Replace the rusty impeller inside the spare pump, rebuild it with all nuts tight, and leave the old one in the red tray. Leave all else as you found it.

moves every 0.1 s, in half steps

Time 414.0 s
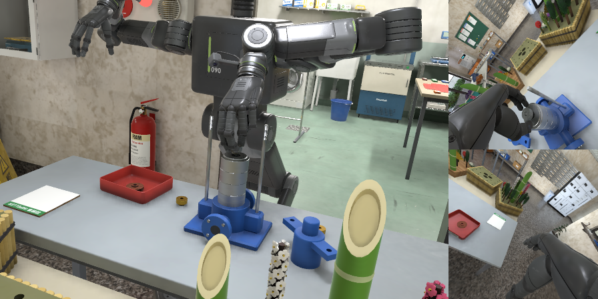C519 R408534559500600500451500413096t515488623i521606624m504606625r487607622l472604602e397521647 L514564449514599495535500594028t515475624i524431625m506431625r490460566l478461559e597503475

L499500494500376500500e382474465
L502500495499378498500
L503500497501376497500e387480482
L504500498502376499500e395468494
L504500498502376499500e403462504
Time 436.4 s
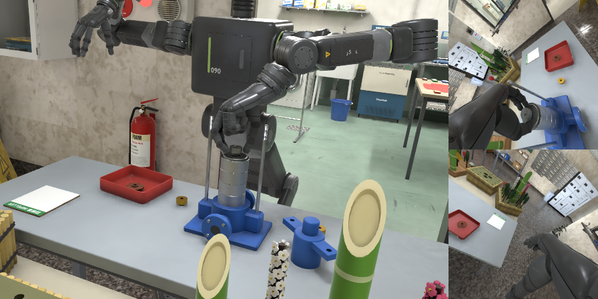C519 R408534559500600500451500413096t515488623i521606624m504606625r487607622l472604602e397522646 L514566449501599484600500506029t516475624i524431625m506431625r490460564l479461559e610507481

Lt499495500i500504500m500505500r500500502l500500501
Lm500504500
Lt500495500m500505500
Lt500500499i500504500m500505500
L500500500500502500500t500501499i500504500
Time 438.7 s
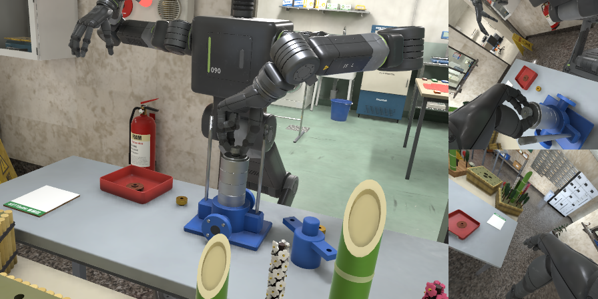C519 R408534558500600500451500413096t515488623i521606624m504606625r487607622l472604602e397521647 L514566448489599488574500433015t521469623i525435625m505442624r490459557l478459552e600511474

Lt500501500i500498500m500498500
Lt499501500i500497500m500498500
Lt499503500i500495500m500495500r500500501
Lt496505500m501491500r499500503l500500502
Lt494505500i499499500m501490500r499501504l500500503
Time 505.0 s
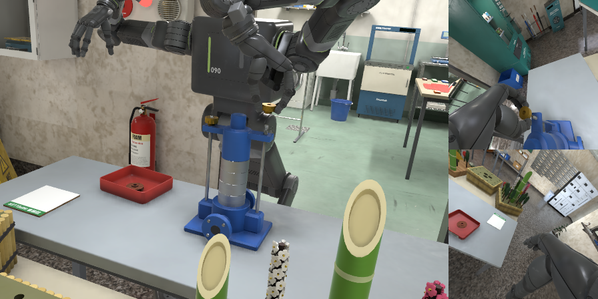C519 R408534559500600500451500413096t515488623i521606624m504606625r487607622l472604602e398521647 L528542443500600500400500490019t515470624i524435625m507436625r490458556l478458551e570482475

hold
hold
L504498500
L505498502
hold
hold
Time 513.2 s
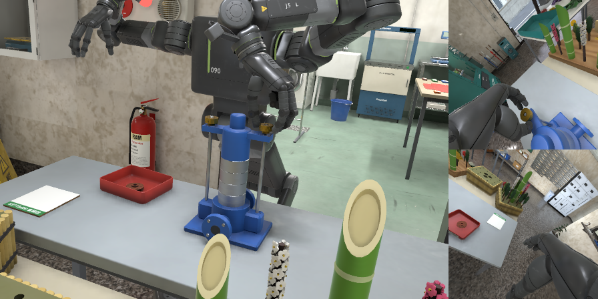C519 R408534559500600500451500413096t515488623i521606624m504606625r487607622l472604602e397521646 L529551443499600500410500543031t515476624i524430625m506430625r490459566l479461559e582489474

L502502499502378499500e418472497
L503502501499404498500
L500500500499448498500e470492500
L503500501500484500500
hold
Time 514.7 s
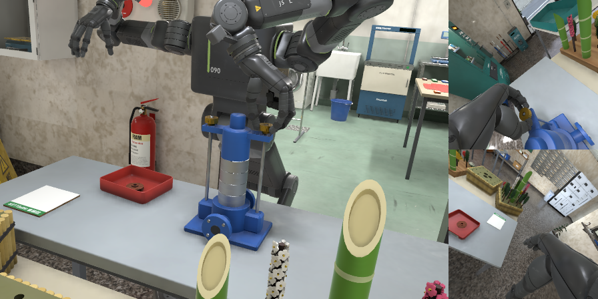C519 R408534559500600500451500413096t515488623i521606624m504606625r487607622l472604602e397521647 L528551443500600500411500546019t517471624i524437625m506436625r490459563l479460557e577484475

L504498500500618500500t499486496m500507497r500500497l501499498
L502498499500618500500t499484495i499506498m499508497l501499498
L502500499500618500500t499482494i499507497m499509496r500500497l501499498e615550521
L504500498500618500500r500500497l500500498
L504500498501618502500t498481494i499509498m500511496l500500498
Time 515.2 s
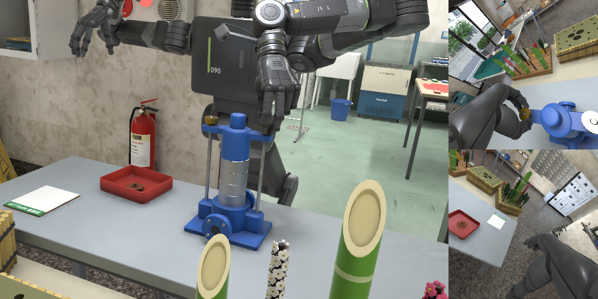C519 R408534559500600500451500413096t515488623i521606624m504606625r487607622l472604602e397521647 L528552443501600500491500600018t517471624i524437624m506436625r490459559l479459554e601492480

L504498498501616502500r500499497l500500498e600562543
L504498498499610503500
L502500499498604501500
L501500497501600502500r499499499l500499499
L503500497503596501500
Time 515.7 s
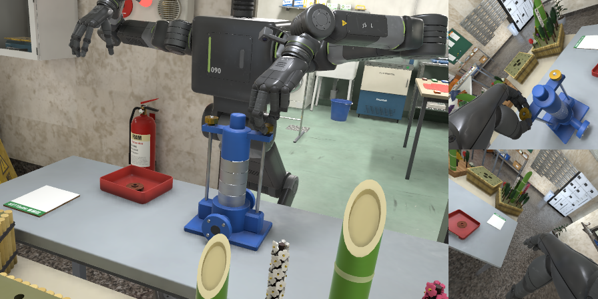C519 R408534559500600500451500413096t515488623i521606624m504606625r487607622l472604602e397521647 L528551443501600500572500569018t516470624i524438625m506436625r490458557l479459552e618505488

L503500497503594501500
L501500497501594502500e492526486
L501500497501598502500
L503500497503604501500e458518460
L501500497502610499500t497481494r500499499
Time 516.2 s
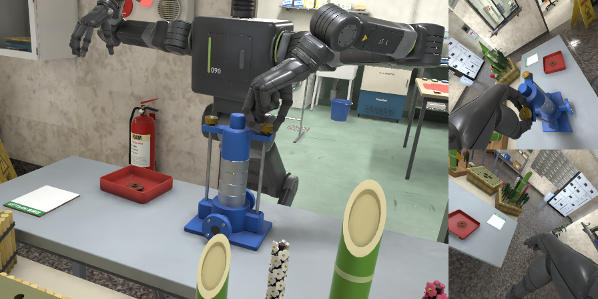C519 R408534559500600500451500413096t515488623i521606624m504606625r487607622l472604602e397522646 L529551443501600499600499502018t516470624i524438625m506436625r490458556l478458551e615510485

L501500497503616501500
L501500497503618501500e412492445
L499500498504618498500
L499500498502620499500e393484451
L499500498502620499500
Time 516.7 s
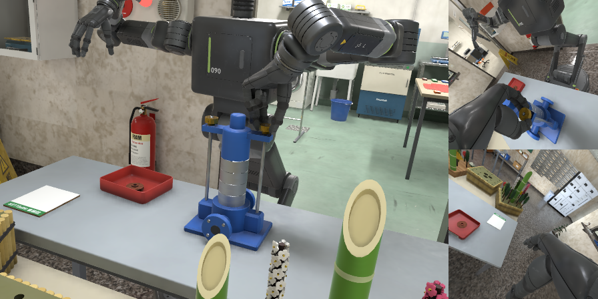C519 R408534559500600500451500413096t515488623i521606624m504606625r487607622l472604602e397522646 L529552443499600499549499413018t515470624i524438625m506436625r490457556l478458551e595509473

L499498498502614499500e404486470
L497500499501602497500e414482479
L498500501501596497500e422452491
L498500501501602497500e424422507
L498498501501604497500e430416516
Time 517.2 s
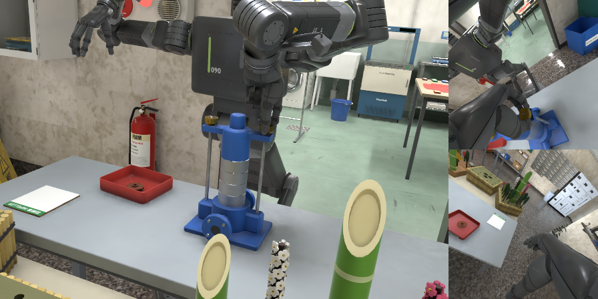C519 R408534558500600500451500413096t515488623i521606624m504606625r487607622l472604602e397521646 L529552443499600499464499407018t515471624i524438625m506436625r490457556l478458551e576499469

L498498501501574497500
Le476476506
hold
L501498502
hold
Lt499490497i499504499m500506498
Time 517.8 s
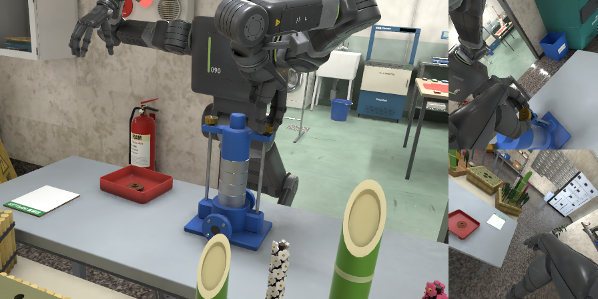C519 R408534558500600500451500413096t515488623i521606624m504606625r487607622l472604602e397521647 L529552443500600500443500418018t514471624i524439625m506436625r490457556l478458551e570492470

L499498503500498500500t500499500i500499500m500501500
L499498503500490500500t500501500m500499500
L500496500500480500500t500501500i500498500m500498500
L500496500501454502500t499501500i500498500m500498500
L500496500500420500500t500502500i500497500m500497500
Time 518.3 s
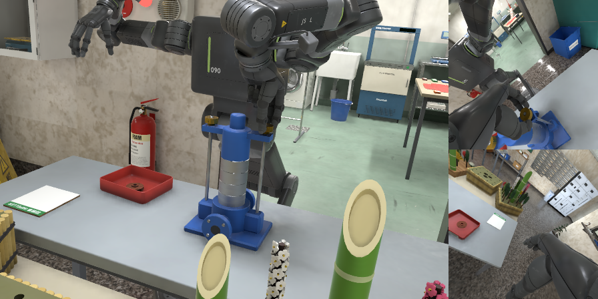C519 R408534559500600500451500413096t515488623i521606624m504606625r487607622l472604602e397521647 L528551443500600500462500407024t515473624i524435626m506433626r490457556l478458551e571493470

L502496499500392500500t500504500i500494500m500496500r500500503l500501502
L503496501500380500500t500503500i499494500m500497500r500501504l501502505e586532506
L503496501501378502500i499497500r500502507l500501504
L503498501501378502500e611538523
L502496499498378501500i500501500r500499503l500500502
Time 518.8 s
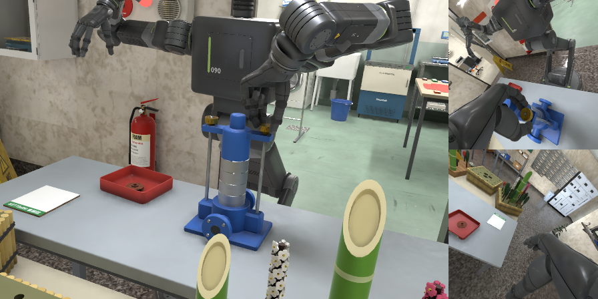C519 R408534558500600500451500413096t515488623i521606624m504606625r487607622l472604602e397521647 L528551443501600500557500418031t515476624i523430625m506430626r490459563l478460556e590499473

L502496499498378501500r500500502
L500496500498378501500r500500502
L500498500499380503500m500499500l500500502
L498498501501386502500r500500502
L498498501501394502500r500501501
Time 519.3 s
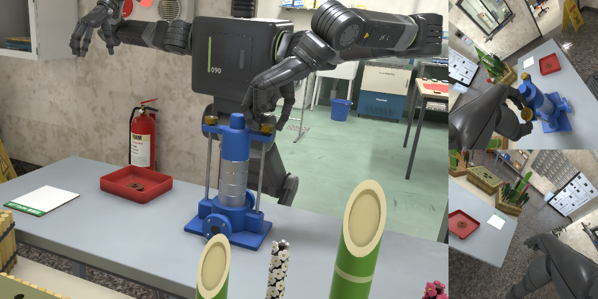C519 R408534559500600500451500413096t515488623i521606624m504606625r487607622l472604602e397521647 L529550443501600500600499503031t515477624i524430625m506430625r490459565l478460558e614504484

L498498501500400500500r500501501e540498535
L500498500500404500500
L500498500500406500500l501501501e511502510
L499500498500406500500e498512495
L499500498500402500500e483508481
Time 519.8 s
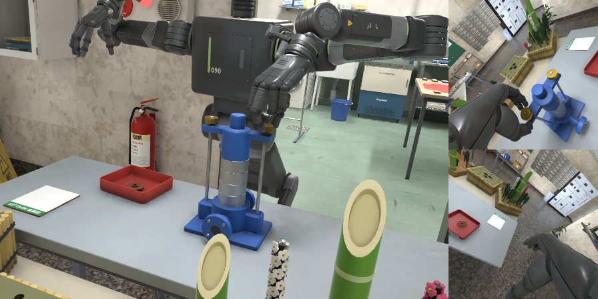C519 R408534559500600500451500413096t515488623i521606624m504606625r487607622l472604602e397522646 L529550443501600500567499574031t515477624i524430625m506430625r490460566l479461559e619505489

L498500496498398501500
L498498496498390501500
L498500496500384500500
L499498498500380500500
L499500498502378499500e388446455
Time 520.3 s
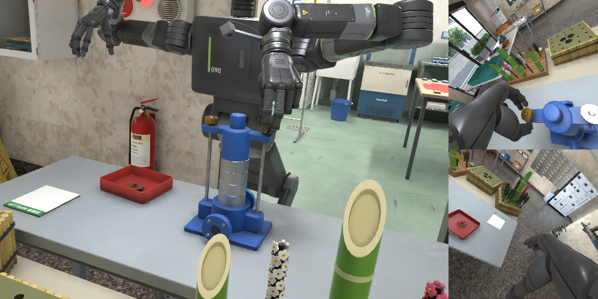C519 R408534559500600500451500413096t515488623i521606624m504606625r487607622l472604602e397521647 L529550443499600500480500598031t515477624i524430625m506430625r490460566l479461559e605499480

L499502498501378497500
L501502497501378497500e388460469
L502502499501378497500e395460481
L502500499502378499500e403456493
L501502502500378500500e413466497
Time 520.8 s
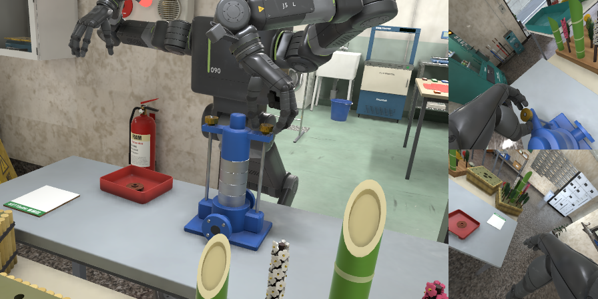C519 R408534559500600500451500413096t515488623i521606624m504606625r487607622l472604602e397521647 L529551443500600500410500543031t515477624i524430625m506430625r490460566l479461559e580488474

L500502500500388500500e429480498
L502502499499426498500
L502500499500466500500
hold
hold
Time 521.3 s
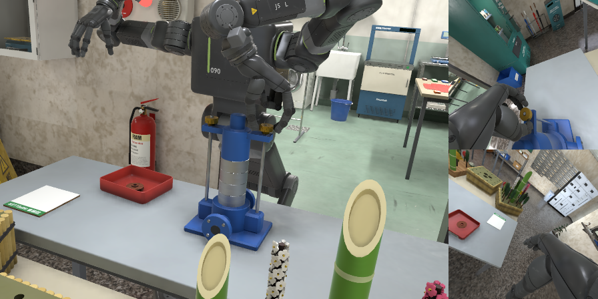C519 R408534559500600500451500413096t515488623i521606624m504606625r487607622l472604602e397522646 L528551443500600500401500490031t515477624i524430625m506430625r490460566l479461559e570486473

L502500499500502500500
L502500499t500495500i500505500m500505500
hold
L502500499500502500500t500495500i500506500m500505500
L502500499500504500500t500499500i500501500m500501500
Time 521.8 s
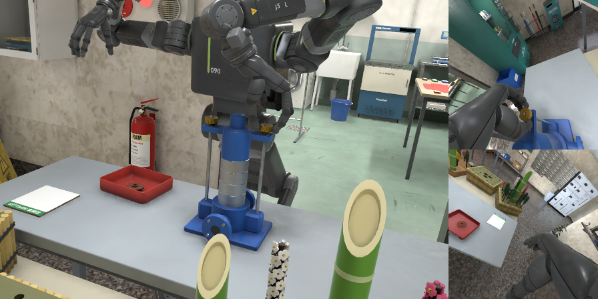C519 R408534559500600500451500413096t515488623i521606624m504606625r487607622l472604602e397522646 L528552443500600500400500491023t515473625i524436626m506435626r490460566l479461559e570486473

L502500499500514500500t501494498i500502499m500502499r500500499
L502498499500532500500t501488497i499505498m500505498r500500497l500500497
L502498499500558500500t502484496i499507498m500507497l501500497e524486509
L504498498500588500500t501485496r500500497
L504498500500610500500t501484495i499507498m499508497r500500497l501499497
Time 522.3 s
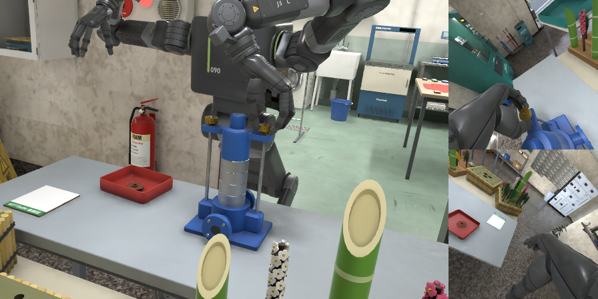C519 R408534559500600500451500413096t515488623i521606624m504606625r487607622l472604602e397521647 L528552443500600500407500537020t516471624i523437625m507436625r490460563l479461557e575484475

L504498500500618500500i499507498e583500520
L504500498500618500500t500482495i499508498m499509497r500500497
L504500498500618500500t500480493i499509497r500500497l500500498e610540521
L504498498501620502500t500479493i499509497l500500498
L504500498501620502500m500509496r500499497l500500498
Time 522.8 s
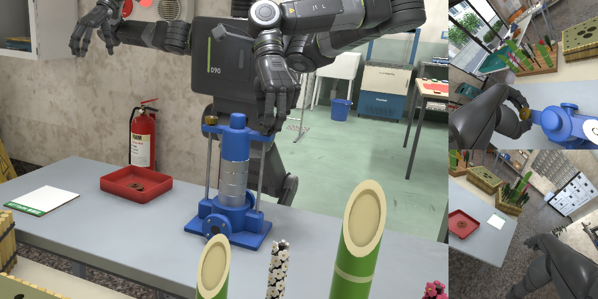C519 R408534559500600500451500413096t515488623i521606624m504606625r487607622l472604602e397521647 L528552443500600501481499598019t516471624i524437625m506437625r490460559l479460553e598490480

L502498499500618500500t499479493l500499498
L502498499498614501500
L501498497501610502500
L503498497501604502500r500499499l500499499
L501498497501598502500
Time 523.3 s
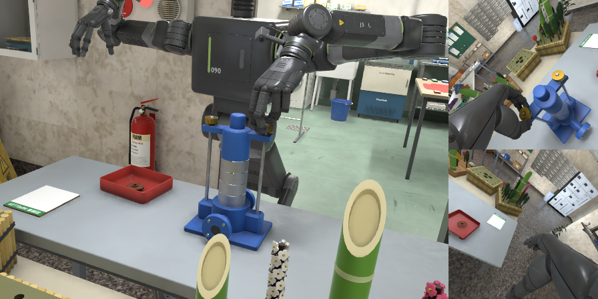C519 R408534559500600500451500413096t515488623i521606624m504606625r487607622l472604602e397521647 L528552443501600500561499579019t515471624i524437625m506436625r490459557l478459551e618505488

L501498497501594502500
L501498497501594502500t499480493r499498499
L501498497501598502500e485522480
L501498497501602502500
L501500497503608501500
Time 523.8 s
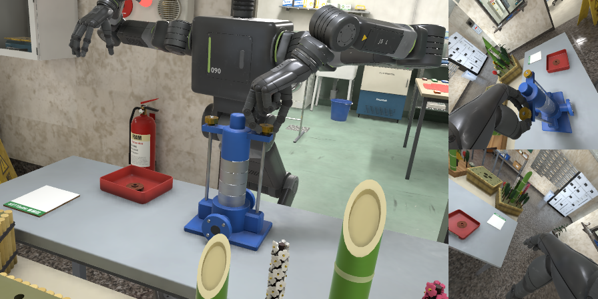C519 R408534559500600500451500413096t515488623i521606624m504606625r487607622l472604602e397522647 L529552443501600499600499501019t515470624i524437625m506436625r490457556l478458551e616510485

L499498498503612501500
L499498498503618501500
L499498498503620501500e402492443
L499498498502620499500
L497498499502620499500e394486457
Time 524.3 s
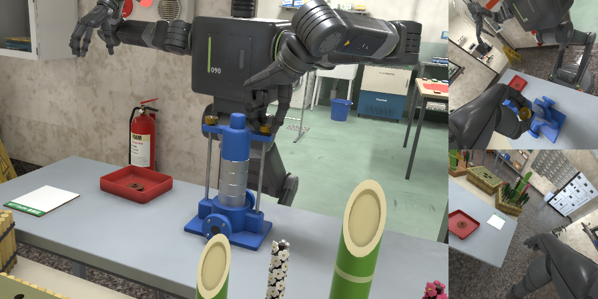C519 R408534559500600500451500413096t515488623i521606624m504606625r487607622l472604602e397521646 L529552443500600499556499417019t514470624i524437625m506436625r490457556l478458551e597509473

L498498501502616499500
L498498501502608499500e411486476
L498498501501598497500e423466488
L498498501499600498500e421428500
L499498503499608498500e427412513
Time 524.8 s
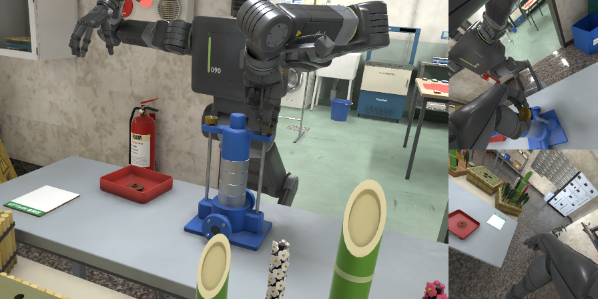C519 R408534558500600500451500413096t515488623i521606624m504606625r487607622l472604602e397521647 L529552443499600499480499402018t514470624i524437625m506436625r490457556l478458551e577502468

L501498502501588497500e441428515
L501498502501546497500
L501498502502514499500
hold
hold
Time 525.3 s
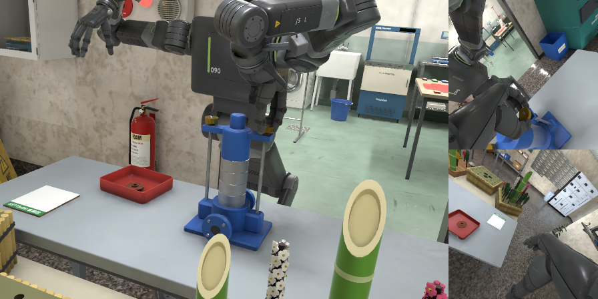C519 R408534558500600500451500413096t515488623i521606624m504606625r487607622l472604602e397521647 L529552443500600500443500418019t514470624i524438625m506436625r490457556l478458551e570493470

L501496502500498500500t501486496i499506498m500507497
L501496502500494500500t500496499i500502499m500502499
L501496502500484500500t500501500i500499500m500499500
L501496502500470500500t500501500i500499500m500499500
L501494502498436501500t500501500i500498500m500498500
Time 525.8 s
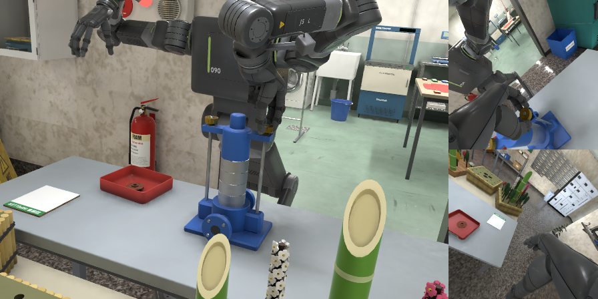C519 R408534558500600500451500413096t515488623i521606624m504606625r487607622l472604602e397521647 L528552443500600500456500410023t514473624i524436625m506434625r490457556l478458551e570493470

L501494502498404501500t500502500i500497500m500498500
L502496499500386500500t500503500i500497500m500497500
L502498499501380502500i500497500e590528510
L503498501501378502500i500498500r500501502l500501501e606538517
L503496501501380502500t501501500m500499500r500502504l500502504
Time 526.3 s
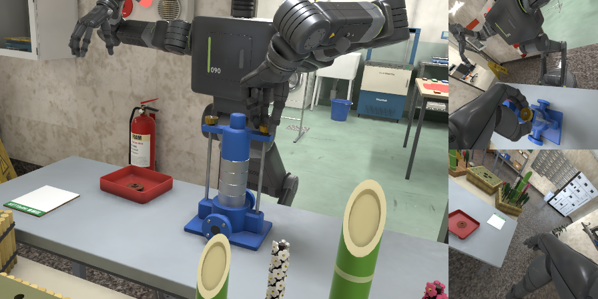C519 R408534558500600500451500413096t515488623i521606624m504606625r487607622l472604602e397521647 L528551443500600500549500413029t514476624i524432625m506431625r490458557l478459551e588499472

L503496501500378500500i499499500l501503504e614534541
L500496500498380501500r500501506l501501505
L500498500498380501500
L497498499501380502500r500500504l500500503e581508554
L498498501501388502500
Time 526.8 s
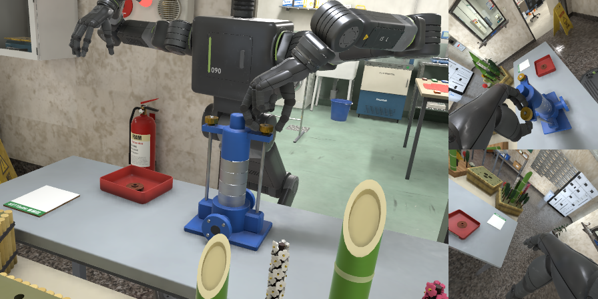C519 R408534559500600500451500413096t515488623i521606624m504606625r487607622l472604602e397521647 L529551443501600500600499494030t515476624i523431625m506431625r490459564l478461557e612504483

L498496501501396502500r500500502l500500502
L498498501500402500500r500500502
L499498498500406500500
L499500498500406500500l501500501e506504504
L499500498500404500500e491508489
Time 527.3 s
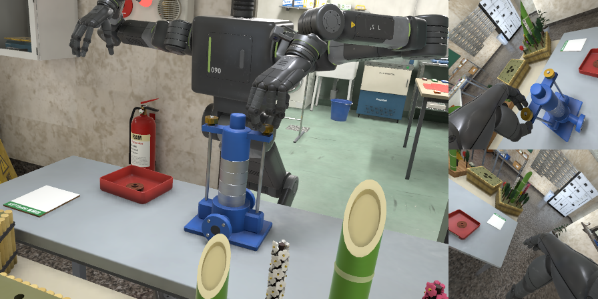C519 R408534559500600500451500413096t515488623i521606624m504606625r487607622l472604602e397521647 L529551443500600500573500568030t515476624i523431625m506431625r490459566l479461559e619505489

L499500498500402500500e473506475
L498498496500396500500
L498498496500386500500
L498500496499382498500
L499500498499380498500e396442454
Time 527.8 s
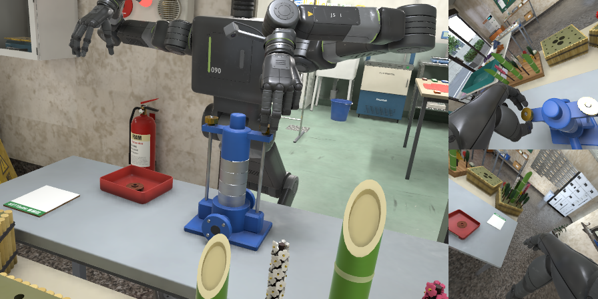C519 R408534559500600500451500413096t515488623i521606624m504606625r487607622l472604602e397521647 L529551443499600500490500599030t515476624i523431625m506431625r490459566l479461559e607501481

L499500498499378498500e388442460
L501500497499378498500
L502502499502378499500e393462475
L502502499502380499500e398458486
L502500499502378499500e408460495
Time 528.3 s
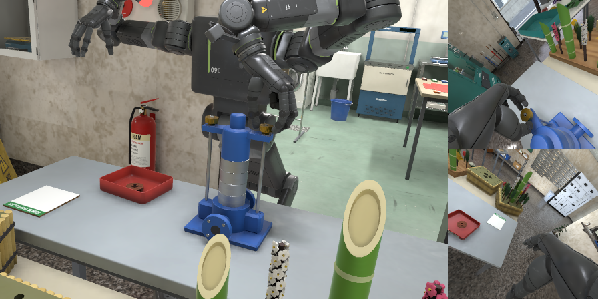C519 R408534559500600500451500413096t515488623i521606624m504606625r487607622l472604602e397521646 L529551443499600500415499552030t515476624i523431625m506431625r490459566l479461559e582490474

L501502502502380499500e416470498
L500504500500404500500
L502500499499446498500
hold
hold
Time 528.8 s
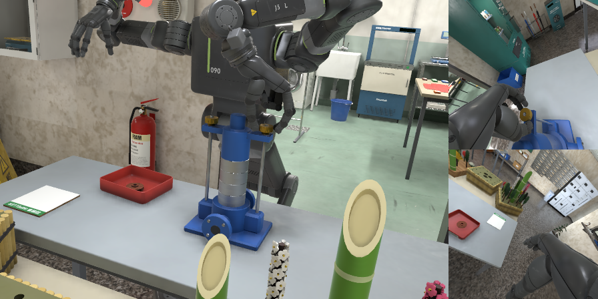C519 R408534559500600500451500413096t515488623i521606624m504606625r487607622l472604602e397521646 L529552443501600500401501490030t515476624i523431625m506431625r490459566l479461559e570486473

L502500499
Lt500498500i500501500m500502500
Lt500496500i500503500m500504500
L500500500501502502500m500505500
L502500499501504502500t500501500i500503500m500505500
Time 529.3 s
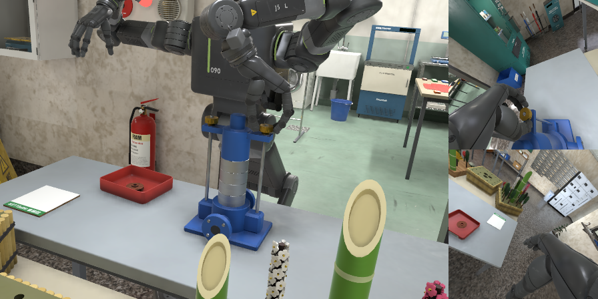C519 R408534559500600500451500413096t515488623i521606624m504606625r487607622l472604602e397521647 L528552443500600500400500491024t515474624i523434625m506435625r490459566l479461559e570487473

L502498499500508500500i500503500m500505500
L502498499500522500500m500501500e507490506
L502498499500542500500i500503501m500499500
L502500499500574500500t500499500i500499500m500501499
L502500499500600500500t501491498i500502499m500505498r500500499l500500499e555488515
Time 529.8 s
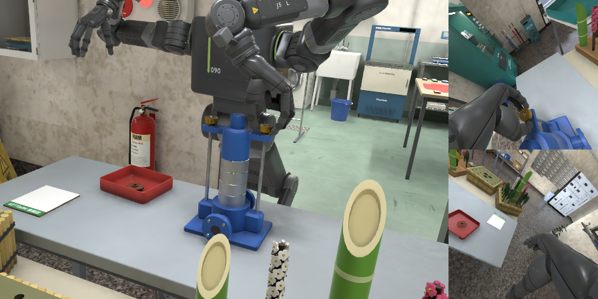C519 R408534559500600500451500413096t515488623i521606624m504606625r487607622l472604602e397521647 L529552443500600500402500519025t515476624i523436626m506436625r490459566l479461559e574485474

L502500499500616500500t502483496i499506498m500509497r500500497l500500497
L502498499500618500500t502479494i499509497m500511496
L500500500501618502500r500500497
L500500500501618502500t500481494i499508498m500511496r500500497l501499498e615550523
L502498499500618500500l501499498
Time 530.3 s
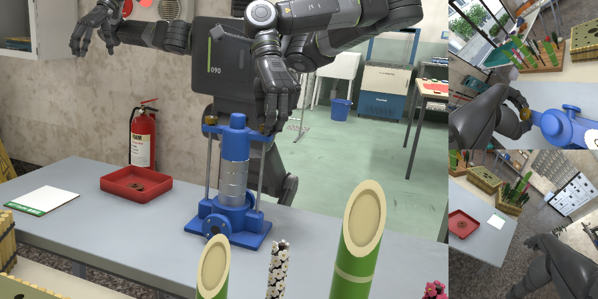C519 R408534559500600500451500413096t515488623i521606624m504606625r487607622l472604602e397521647 L528552443500600501471499596019t517471624i524437625m507437625r490459562l479460556e596489479

L502498499500618500500t498488497i499505499m499509497r500500497l501499498
L500500500500614500500t498486496m499510496l500500498e595560541
L500500500500610500500t498482495i499507498m499511496r500499497l500500498
L500500500500606500500t499481494i499508497m500511495l500500498
L502500499501598502500t499481494m500512495r500499497l500499498
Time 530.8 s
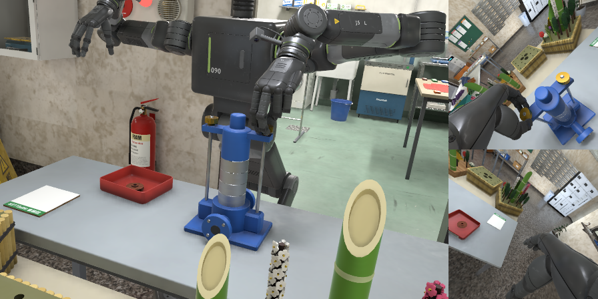C519 R408534559500600500451500413096t515488623i521606624m504606625r487607622l472604602e397522646 L528552443501600500553500585019t516471624i524437625m506437625r490459558l479460553e617503487

L502500499501596502500
L502500499503596501500
L502500499502596499500t498482494r500499499l500499499e492522486
L502500499502598499500
L502500499503602501500e458518460
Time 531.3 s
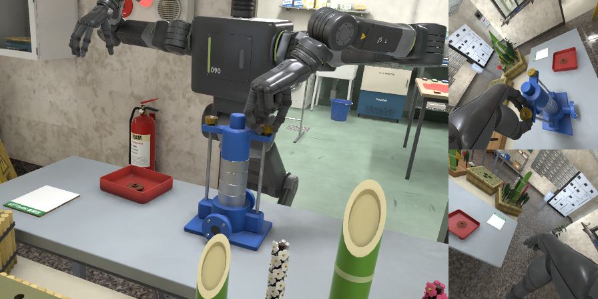C519 R408534559500600500451500413096t515488623i521606624m504606625r487607622l472604602e397521647 L528552443501600499599500512019t517471624i524437625m506437625r490458556l478458551e618509487

L502500499504610500500
L502500499504616500500
L500500500502620499500e409492442
L500500500502620499500
L503500501504622498500e394486453
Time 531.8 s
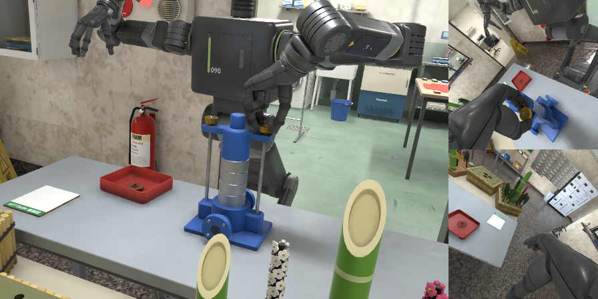C519 R408534559500600500451500413096t515488623i521606624m504606625r487607622l472604602e397521646 L528552443499600498566499425019t516471624i524437625m506437626r490458556l478458551e600510475

L503500501503620497500e392482458
L502498499503614497500t497483495
L500498500501604497500e414484479
L500500500501598497500e425454494
L500498500501604497500e422418506
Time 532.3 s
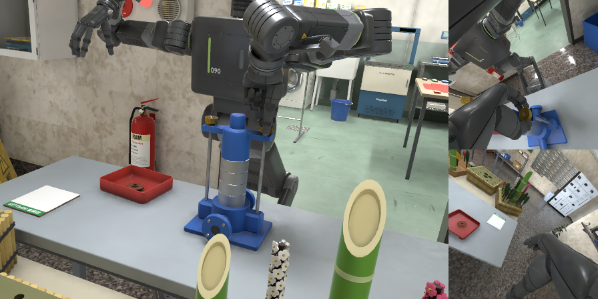C519 R408534559500600500451500413096t515488623i521606624m504606625r487607622l472604602e397522646 L529552443499600499481499402019t515471624i524438624m506437625r490458556l478458551e579505468

L502498499501604497500e427414513
L502498499501574497500t499482494i499506498
hold
Lt499485495i499505499m499511495r499499500
Lt498488497i499503500m500510496
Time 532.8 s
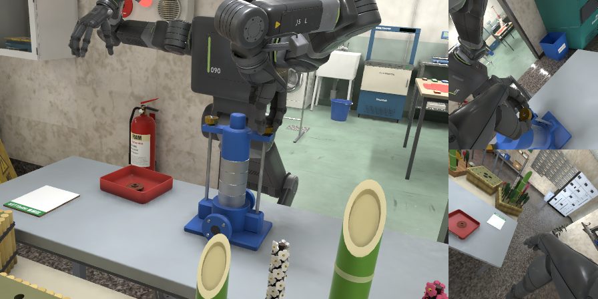C519 R408534559500600500451500413096t515488623i521606624m504606625r487607622l472604602e397521647 L529552443500600500443500418019t515472624i524438625m506437625r490457556l478458551e570494470

L500498500500500500500
L500498500t499494498i500502499m500505498
L500498500500498500500t500499500i500500499m499500500r501501500
L500498500500490500500t500501500i500499499m499499500
L500496500500478500500t500501500i500498500m500498500e501494502
L500496500500454500500t500502500i500498500m500498500
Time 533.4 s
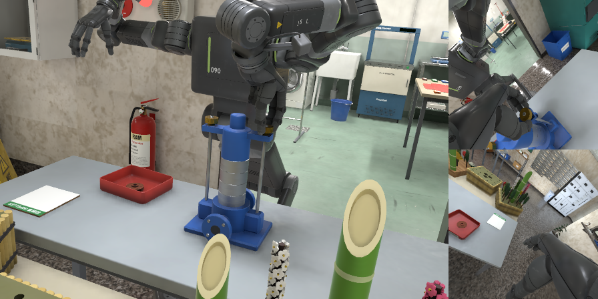C519 R408534558500600500451500413096t515488623i521606624m504606625r487607622l472604602e397521647 L529552443500600500449500414023t515474624i524436624m506435626r490458556l478458551e570494470

L500496500500420500500t500502500i500497500m500498500
L502496499500394500500i500497500m500497500
L504496500500382500500i500498500m500498500e586532506
L503496501501378502500t500501500m500497500r499500503l500502504
L503498501501380502500i500499501r500501504l500501503e610532526
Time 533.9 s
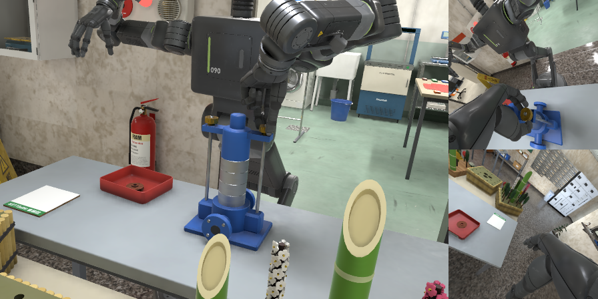C519 R408534558500600500451500413096t515488623i521606624m504606625r487607622l472604602e397521647 L528551443501600500520500402028t514475624i524432625m506432626r491458556l478458551e585498471

L503496501498380501500r500502507l501502506
L501496502498380501500i500499500l500500503
L500496500498380501500i500499500r500501505l500500503
L498498501501380502500r500500502l500500502
L497498499501386502500r500500502l501501503
